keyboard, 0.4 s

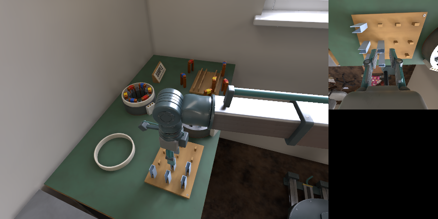R -16 528 309, 0 100 0, 37 0 93, 32. Base. Camera 620, -6 70 71, 100 9 0

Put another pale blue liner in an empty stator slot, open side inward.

> a1 f7 s1
